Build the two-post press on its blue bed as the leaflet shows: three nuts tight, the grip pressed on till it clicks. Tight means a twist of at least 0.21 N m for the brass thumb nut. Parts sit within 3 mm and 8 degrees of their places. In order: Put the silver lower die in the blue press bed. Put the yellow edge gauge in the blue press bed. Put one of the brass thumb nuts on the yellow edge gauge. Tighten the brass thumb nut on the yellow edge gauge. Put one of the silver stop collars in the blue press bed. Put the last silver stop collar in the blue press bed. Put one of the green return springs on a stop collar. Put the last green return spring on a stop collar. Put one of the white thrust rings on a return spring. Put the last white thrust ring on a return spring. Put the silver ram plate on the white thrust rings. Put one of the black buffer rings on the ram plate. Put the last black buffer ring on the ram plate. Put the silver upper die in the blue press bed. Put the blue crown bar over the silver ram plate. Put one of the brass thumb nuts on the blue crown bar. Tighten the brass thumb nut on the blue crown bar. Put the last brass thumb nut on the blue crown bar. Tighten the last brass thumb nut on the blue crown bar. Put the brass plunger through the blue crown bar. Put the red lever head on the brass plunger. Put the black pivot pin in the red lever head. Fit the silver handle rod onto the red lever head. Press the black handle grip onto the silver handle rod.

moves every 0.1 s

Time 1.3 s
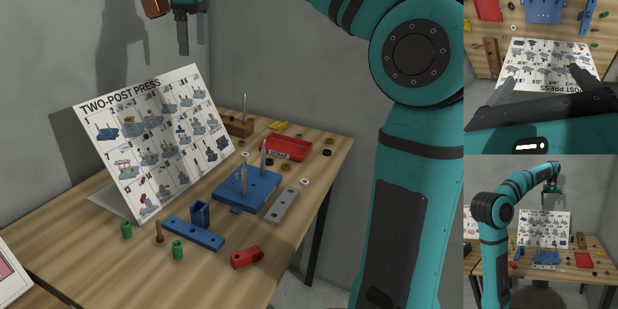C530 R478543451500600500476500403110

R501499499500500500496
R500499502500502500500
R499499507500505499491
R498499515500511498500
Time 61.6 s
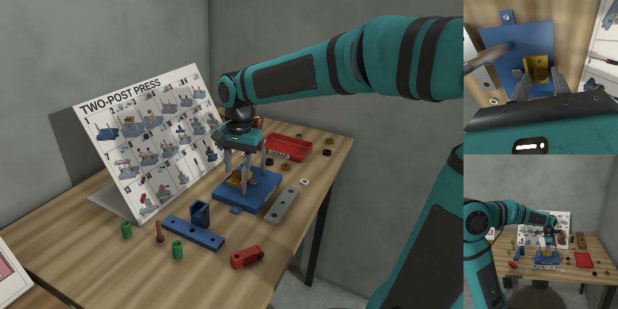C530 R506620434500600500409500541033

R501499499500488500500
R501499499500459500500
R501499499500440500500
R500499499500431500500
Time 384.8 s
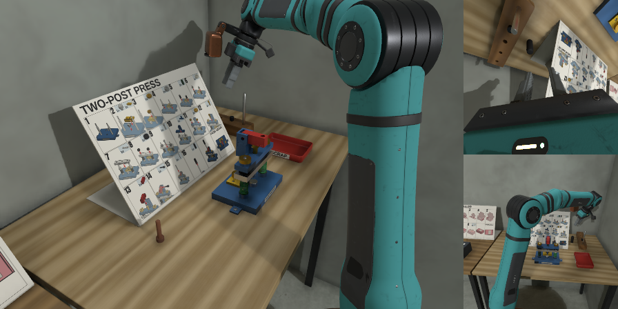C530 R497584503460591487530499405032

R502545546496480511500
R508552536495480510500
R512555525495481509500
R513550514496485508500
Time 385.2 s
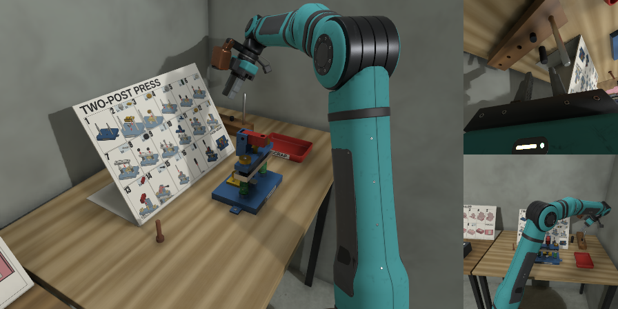C530 R499599516455585473550499413032

R511541506497489506500
R508525501
R504512499
R502504499500499500500
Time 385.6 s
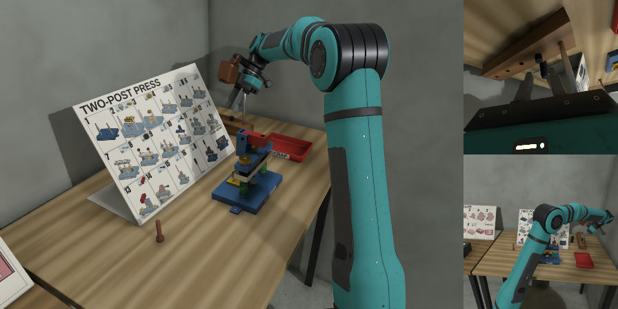C530 R501610518453582467558500419032

hold
hold
hold
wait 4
R501507499
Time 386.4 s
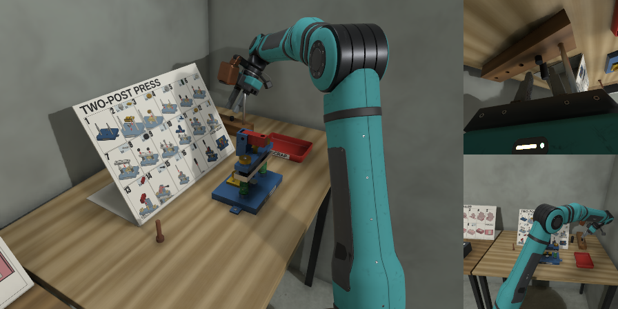C530 R501610518453582466558500419032

R502516498
R502522498
R501521498
R501513499
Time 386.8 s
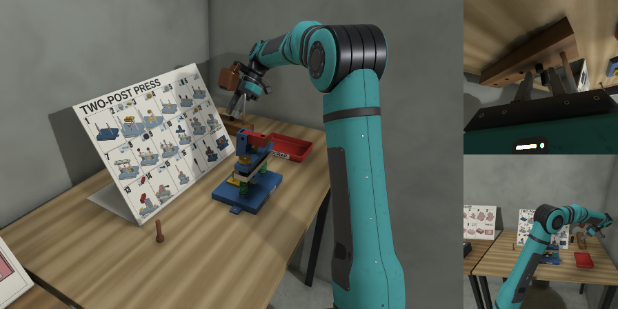C530 R502616518453582466558500419032

hold
hold
R501499499500499500468
hold
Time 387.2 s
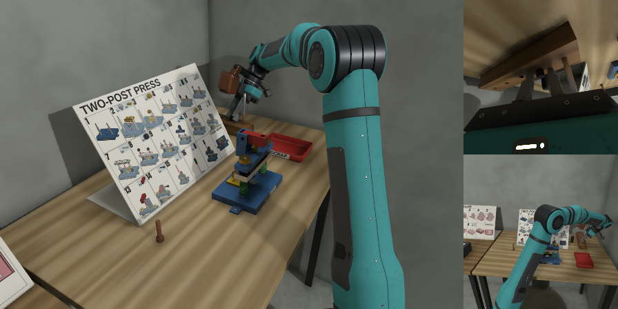C530 R502618518453582466558500419017

hold
hold
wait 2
R500489499
R500479499
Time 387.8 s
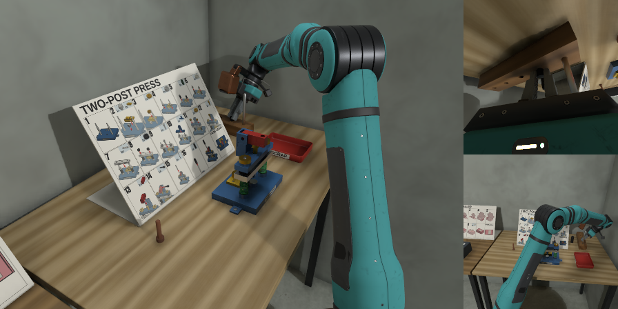C530 R502618518454582466559500419013

R500464499
R501456499
R501457499
R501466499
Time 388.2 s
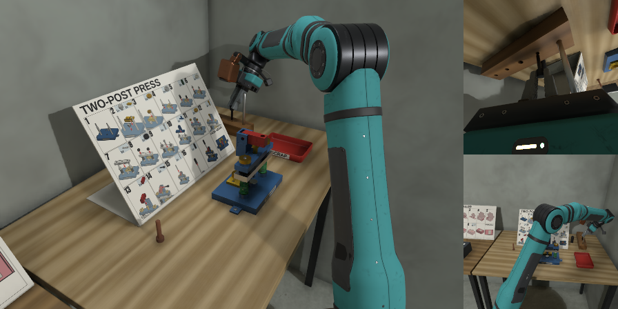C530 R502606518454582466559500419013

R501479499
R500489499
hold
hold
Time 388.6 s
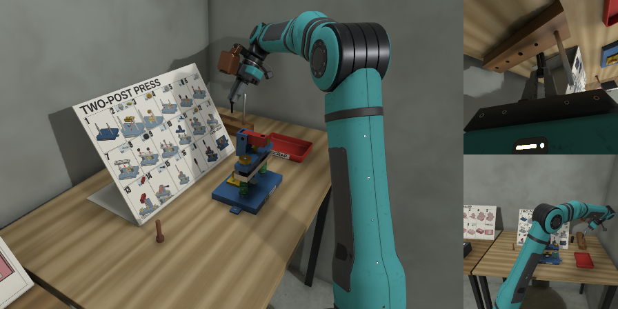C530 R502601518454582466559500419013

hold
R501495498501504499500
R500493497502507497500
R500488495503513493500
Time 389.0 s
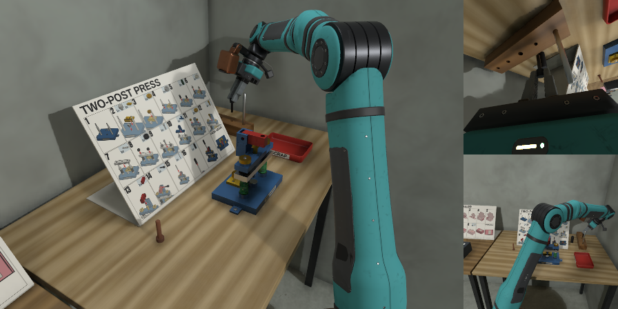C530 R502601518454582468557500418013

R500485493504517491500
R501483491504520489500
R503483489504521488500
R504483487503522487500
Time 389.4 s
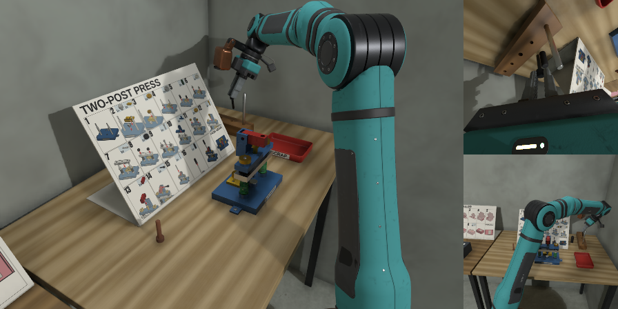C530 R502596515459589481537497407013

R505485486503522487500
R506487484502522486500
R507488482501522486500
R508489481500523486500
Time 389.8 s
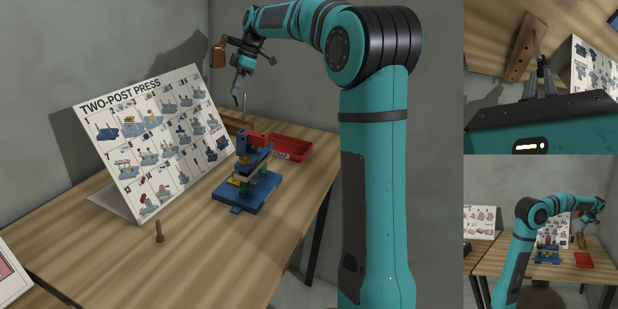C530 R503592510470595491512494401013

R509490480499522487500
R509492479498522487500
R510493478497522487500
R510494477496522487500
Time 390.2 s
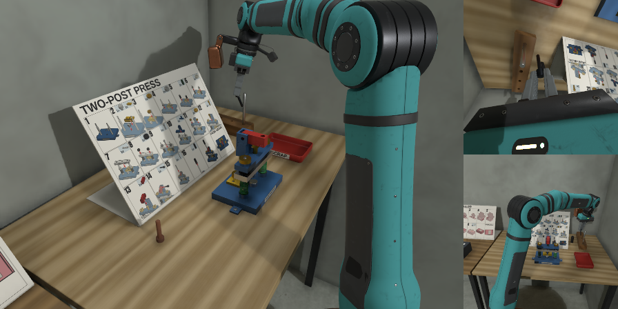C530 R506591504482598494487492401013

R510494477496522487500
R511495477495522487500
R512496476494522488500
R511497476493522488500
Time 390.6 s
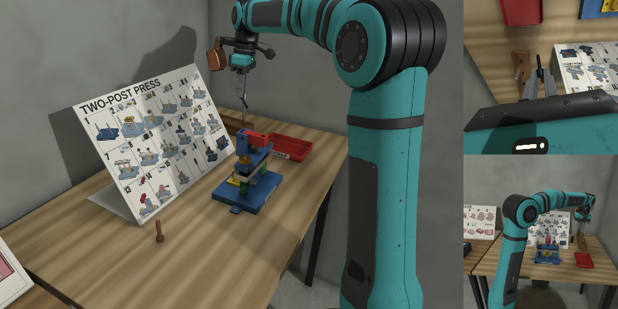C530 R509590497494599492462490408013

R511497475492522489500
R511497475491522489500
R511498475491522490500
R511498475490522490500
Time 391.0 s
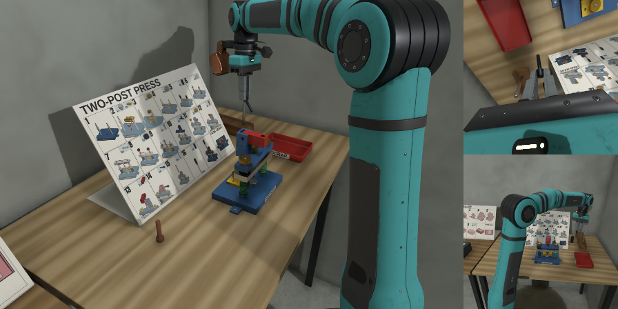C530 R512589489502599483440487421013

R510499474489522491500
R509499474488522491500
R509499473488522492500
R509499473487522493500
